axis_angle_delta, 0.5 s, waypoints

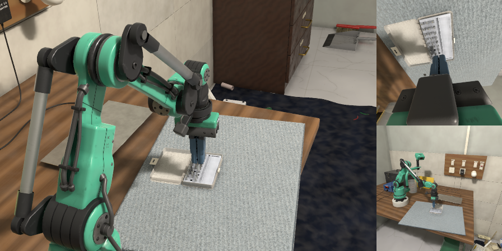R 350 -11 65, 0 0 -100, 17 -99 0, 1. Camera -345 -315 619, 77 36 -54, 40 -92 -4

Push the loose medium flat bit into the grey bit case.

position: 0.0 0.0 -0.8; rotation: 0.32 0.69 -0.65 0.5; gripper: 0.0
